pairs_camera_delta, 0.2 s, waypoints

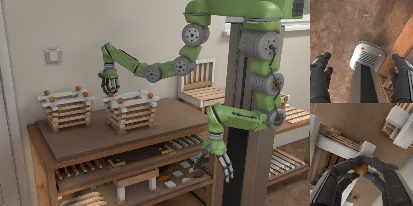R -262 -61 1843, -1 94 33, -84 -18 51, 0, tips 20 -3 143, 18 8 144, -18 10 145, -18 -11 145. L 237 281 1277, -1 95 33, -77 -21 60, 126, tips 18 74 147, 18 -74 147, -18 -74 147, -18 74 147. Base. Camera 770, 1 -95 -33

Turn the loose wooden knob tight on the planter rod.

R: position x=+1 y=-1 z=-1 rotation rx=-0.3 ry=+5.5 rz=+1.8 thumb thumb_x=-2 thumb_y=+7 thumb_z=-4 index index_x=+0 index_y=-15 index_z=-8 middle middle_x=+0 middle_y=-16 middle_z=-8 ring ring_x=+0 ring_y=+18 ring_z=-8 | L: position x=+0 y=+0 z=+0 rotation rx=+0.0 ry=+0.0 rz=+0.1 | base forward=+0 left=+0 turn_left=+0.0
